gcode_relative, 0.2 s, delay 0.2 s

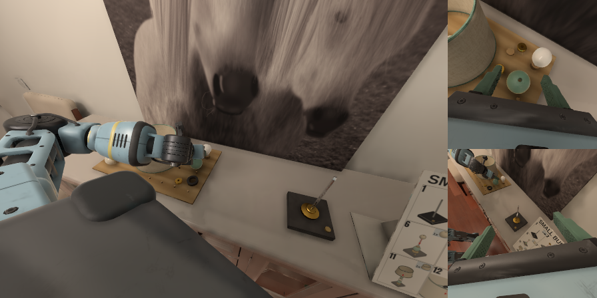R 406 -276 467, 36 75 -56, 93 -22 31, 110. L 448 411 91, 59 38 -71, 55 -83 1, 74. Base. Head 35 41. Camera 148 49 506, 62 44 -65, 58 -82 0

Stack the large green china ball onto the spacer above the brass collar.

G4 P0
